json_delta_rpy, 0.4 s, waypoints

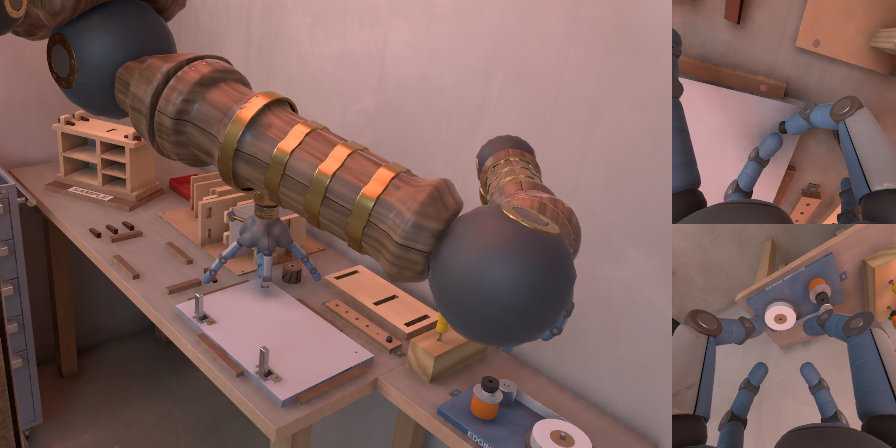R 625 -477 294, 28 -12 -95, 93 29 23, 70, tips 0 -45 179, 45 0 179, 0 45 179, -45 0 179. L 639 210 28, 0 -1 -100, 49 87 -1, 12, tips 0 16 163, 135 0 166, 0 -16 163, -136 0 165. Base. Camera -194 -890 822, 63 66 -41, 75 -66 10

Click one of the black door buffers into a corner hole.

{"right": {"position": {"x": -0.2, "y": 0.3, "z": 0.2}, "thumb": {"thumb_x": 0.0, "thumb_y": -0.1, "thumb_z": 0.0}, "index": {"index_x": 0.3, "index_y": -0.4, "index_z": 0.2}, "middle": {"middle_x": 0.6, "middle_y": -0.1, "middle_z": 0.1}, "ring": {"ring_x": -0.4, "ring_y": -0.1, "ring_z": 0.0}}, "left": {"position": {"x": 0.4, "y": 0.5, "z": 2.9}, "thumb": {"thumb_x": 0.0, "thumb_y": -0.4, "thumb_z": 0.1}, "index": {"index_x": 10.1, "index_y": 0.0, "index_z": -7.4}, "middle": {"middle_x": 0.0, "middle_y": -0.7, "middle_z": 0.3}, "ring": {"ring_x": -8.3, "ring_y": 0.0, "ring_z": -6.4}}}
